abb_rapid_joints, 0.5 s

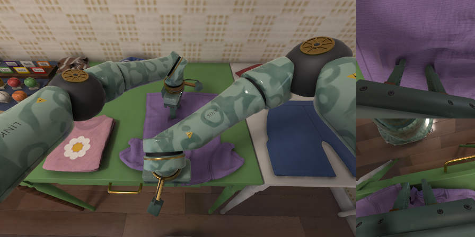R joints 99 1 -117 114 -126 79 -86, 307 27 831, 4 0 -100, -1 100 0, 27. L joints 88 -5 -107 38 -108 85 -86, 594 13 815, 0 -1 -100, -96 26 0, 45. Torso joints 296. Base. Head 0 52. Camera 157 0 1325, 61 0 -79, 0 -100 0
T_ROB_R: MoveAbsJ [98.9,0.8,-116.7,114.4,-126.2,78.8,-85.7], vmax, fine, tool0;
T_ROB_R: g_MoveTo 26.7;
T_ROB_L: MoveAbsJ [88.3,-5.4,-106.9,37.9,-108.1,84.9,-86.0], vmax, fine, tool0;
T_ROB_L: g_MoveTo 44.9;
Set_torso [296.3];
Set_base [0.0,0.0,0.0];
Set_head [0.1,52.1];

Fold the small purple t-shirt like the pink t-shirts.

T_ROB_R: MoveAbsJ [103.7,3.4,-113.0,118.1,-121.7,81.0,-87.7], vmax, fine, tool0;
T_ROB_R: g_MoveTo 30.6;
T_ROB_L: MoveAbsJ [94.0,-0.5,-106.8,48.4,-107.9,87.8,-83.5], vmax, fine, tool0;
T_ROB_L: g_MoveTo 45.1;
Set_base [0.1,0.0,0.0];
